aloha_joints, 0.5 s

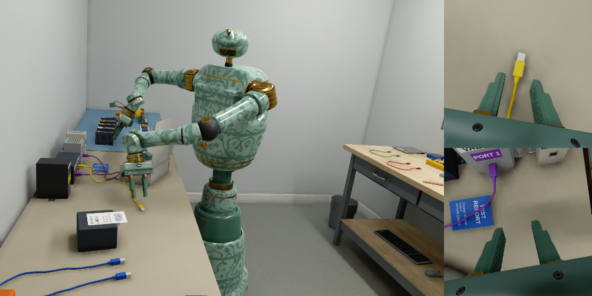R joints 85 80 -106 128 -157 79 -117, 401 -391 133, 40 -18 -90, -42 -91 -1, 37. L joints 69 2 -83 46 82 -114 164, 564 137 51, 9 45 -89, 98 -19 1, 35. Torso joints 410. Base. Camera 1269 1277 627, -67 -69 -26, -73 67 11
[1.201, 0.034, -1.442, 0.807, 1.436, -1.984, 2.860, 0.32, 1.483, 1.401, -1.851, 2.230, -2.740, 1.374, -2.044, 0.34, 0.410, 0.000, 0.000, 0.000]

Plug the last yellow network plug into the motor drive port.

[1.161, 0.033, -1.460, 0.709, 1.341, -1.831, 2.744, 0.32, 1.483, 1.401, -1.851, 2.230, -2.740, 1.374, -2.044, 0.34, 0.410, 0.000, 0.000, 0.000]
